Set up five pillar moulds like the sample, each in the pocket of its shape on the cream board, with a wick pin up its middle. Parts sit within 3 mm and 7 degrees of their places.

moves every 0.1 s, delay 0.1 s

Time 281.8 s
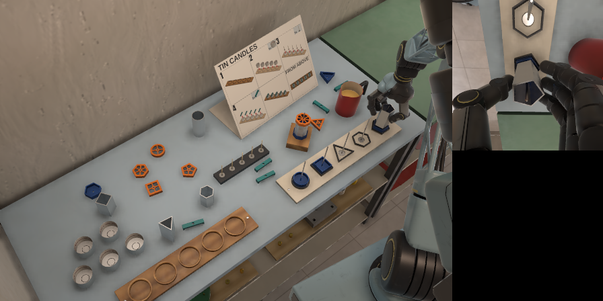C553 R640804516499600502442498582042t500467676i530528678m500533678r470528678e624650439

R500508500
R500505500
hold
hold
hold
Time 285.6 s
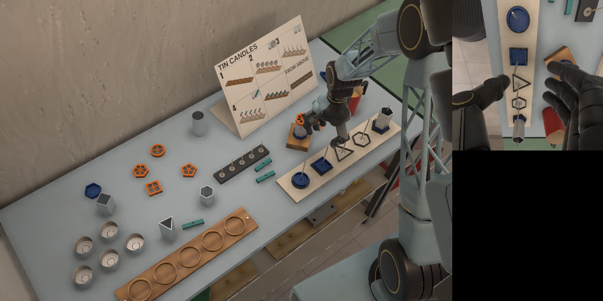C553 R574784477500600502442498582059t500458676i530540678m500540678r470540678e586620412

R442500495
R442499500
R442500504
R442500507499499500500
R443500510
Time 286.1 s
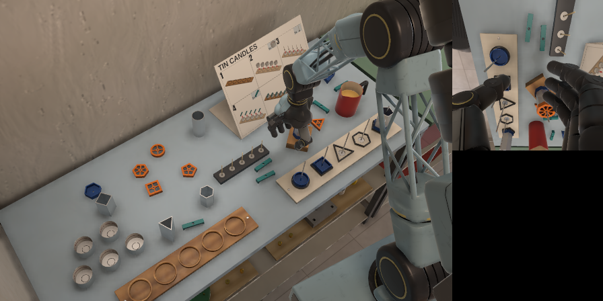C553 R545784476500600501442499582059t500458676i530540678m500540678r470540678e571622411

R443499514
R445500517
R446500520
R447501523
R448501526
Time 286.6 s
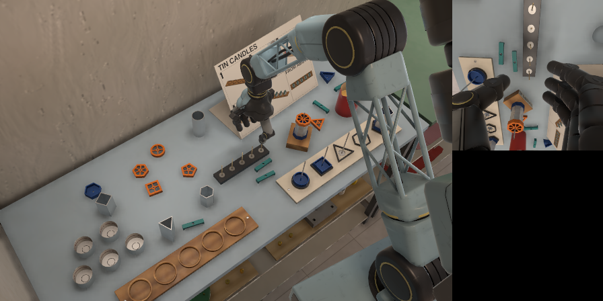C553 R517784484500600500442500581059t500458676i530540678m500540678r470540678e556631416

R449502528
R451503530
R451505531
R453508533
R455511534
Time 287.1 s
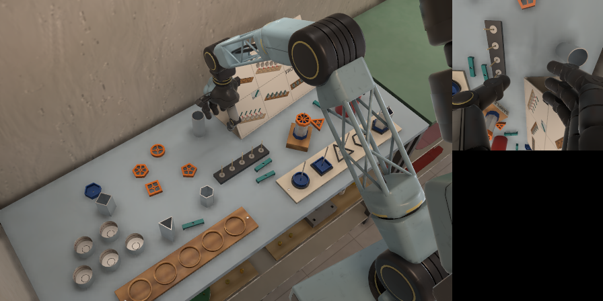C553 R491785498500600500442501581059t500458676i530540678m500540678r470540678e543646424

R459515533
R465519530
R477521520
R488520511
R496512504
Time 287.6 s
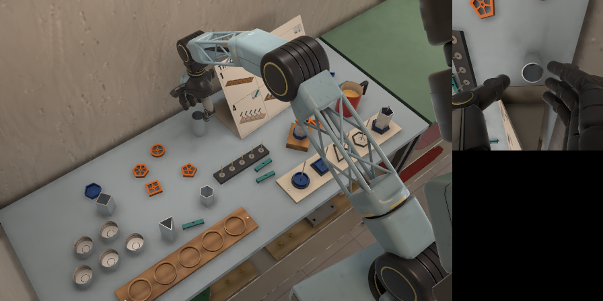C553 R472793514501600499442501581059t500458676i530540678m500540678r470540678e532667433

R500505501
hold
R501500499500500500500
hold
hold
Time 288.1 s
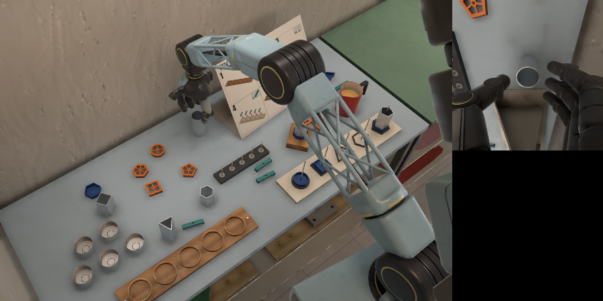C553 R471796515500600500442500581059t500458676i530540678m500540678r470540678e531670434

R500508500t500502500i500498500m500497500r500497500
R501516500t500503500i500499500m500499500r500499500
R501525501t500501500
R500527501t500501500r500499500
R500526501t500504500i500498500m500498500r500498500
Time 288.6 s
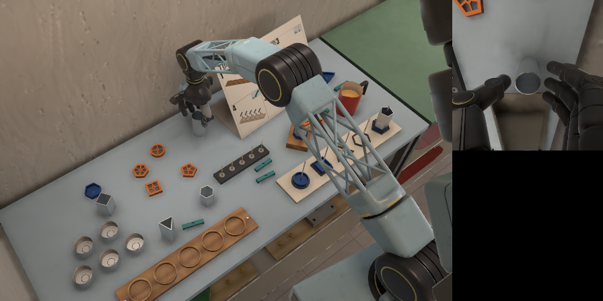C553 R471803515500600500442500581056t500459676i530539678m500539678r470539678e530673435

R500522500t500501500i500500501m500500501r500499500
R500512500t500503500i500498500m500498500r500498500
Rt500499500i500499500m500499500r500499500
hold
Rt500501500i500498500m500499500r500499500
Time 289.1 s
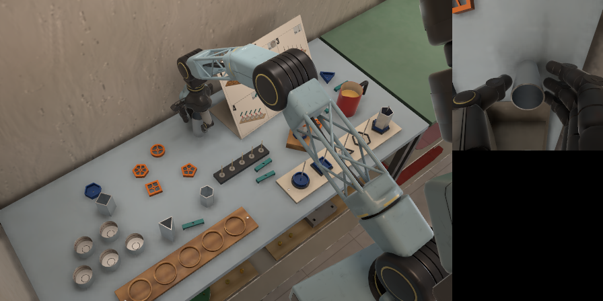C553 R471810515500600500442500581053t500461676i530538678m500538678r470537678e529679437

Rt500505500i500495500m500495500r500495500
hold
Rt500505500i500495500m500495500r500495500
Rt500504500i500495500m500495500r500496500
Ri500499500m500499500r500499500
Rt500504499i500498500m500498500r500498500
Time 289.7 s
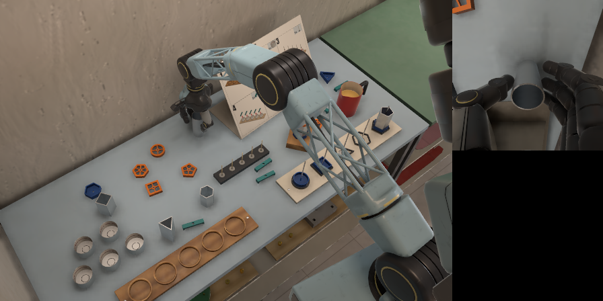C553 R471810515500600500442500581043t500466676i530532678m500533678r470532678e529679437

Rt500504499
Rt500505499i500498500m500496500r500498500
Rm500496499
Rm500495499r500498500
Ri500499500
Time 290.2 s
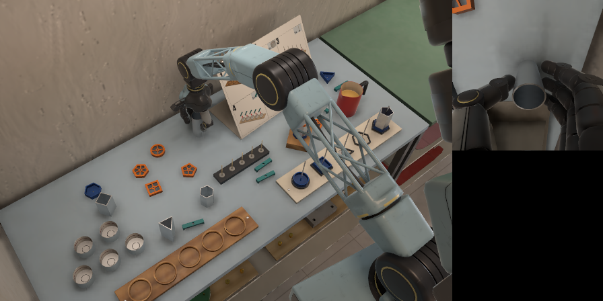C553 R471810515500600500442500581042t500468675i530529678m500533678r470529678e529679437

hold
Ri500499500m500494499
R501496500
R503487498
R509477493
R518468484
R527465476
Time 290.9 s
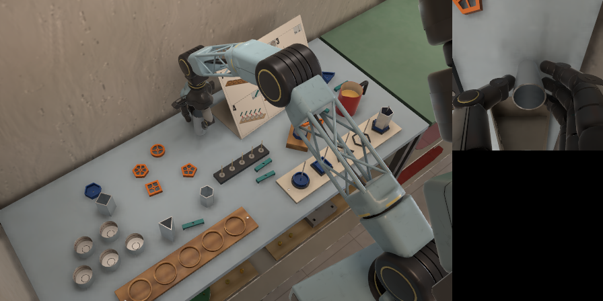C553 R474804513500600500442500581042t500468676i530528678m500533678r470528678e530674436

R534466471
R539470469
R541473468
R543475469499499499500
R544476469
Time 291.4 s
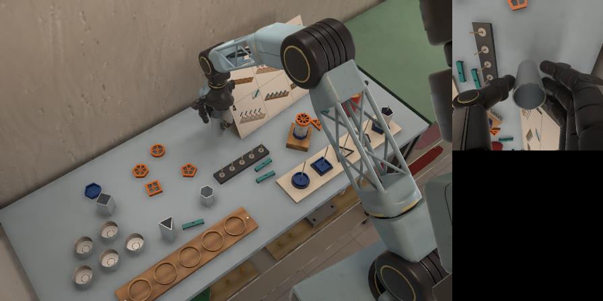C553 R491789498499600501442499581042t500468676i530528678m500533678r470528678e541649426

R545477470
R546478471
R546479472
R547479473499499500500
R548479474
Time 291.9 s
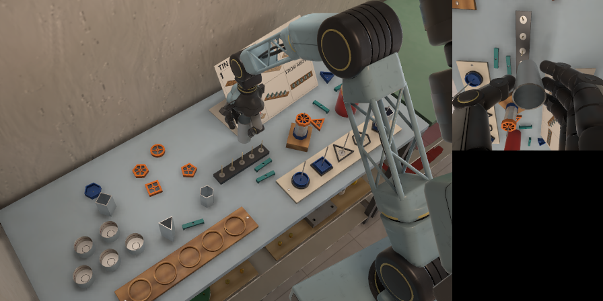C553 R514778482500600501441499581042t500468676i530528678m500533678r470528678e555630414

R550480475
R550481477
R550482478
R551483479499499499500
R552484479
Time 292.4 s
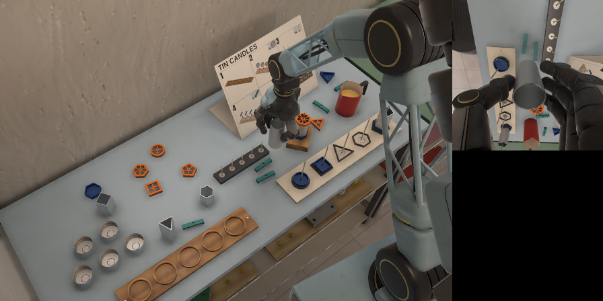C553 R538769470499600501440499580042t500468676i530528678m500533678r470528678e571616400

R552488481
R551494483
R542502487
R526511493
R511513497
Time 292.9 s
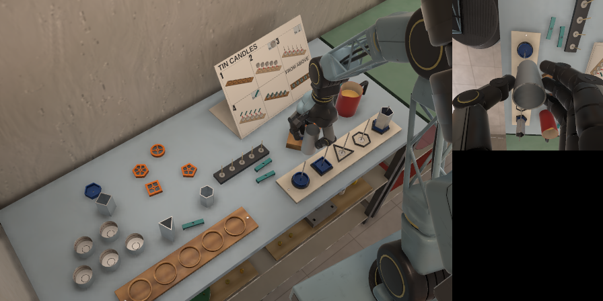C553 R562766461500600500439499580042t500468676i530528678m500533678r470528678e583608390

R503508499
hold
hold
hold
hold
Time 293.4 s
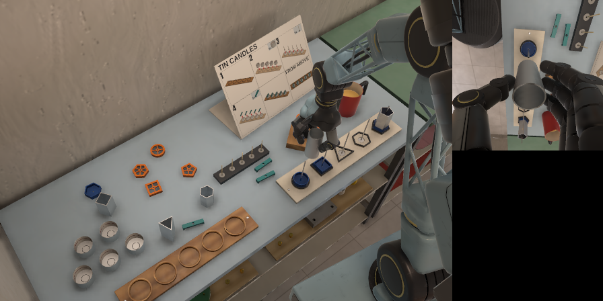C553 R564769460500600500439500580042t500468676i530528678m500533678r470528678e583609392

hold
R496503497
R492508494501500501500
R490514492502500501500
R492518492502500501500
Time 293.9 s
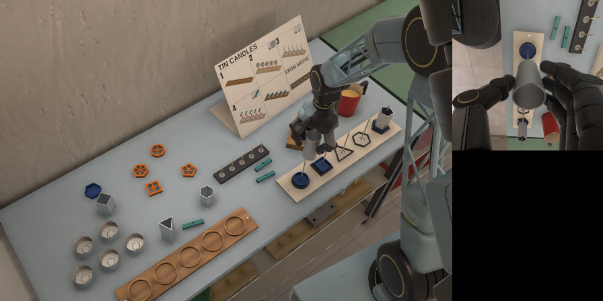C553 R561772459499600501439499580042t500468676i530528678m500533678r470528678e582610393

R495525495
R498531499
R500535500
R501537500
R501538499
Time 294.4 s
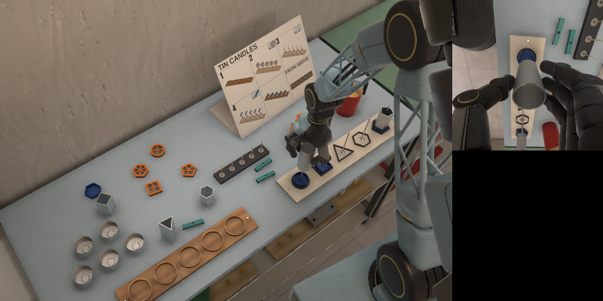C553 R560785457499600502439498580042t500468676i530528678m500533678r470528678e579615401

R500537500
R500532500
R500525499
R500517499
R500511500
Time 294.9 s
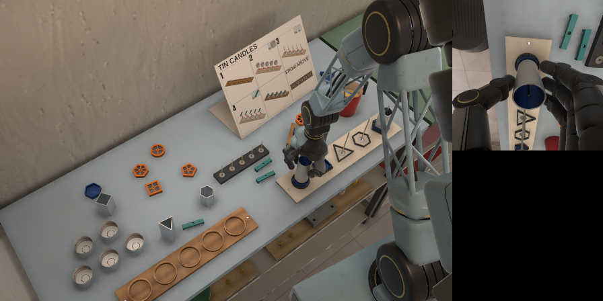C553 R560801457499600502439498580042t500468676i530528678m500533678r470528678e574624415

R500509500
R501508500
R500505499
hold
hold
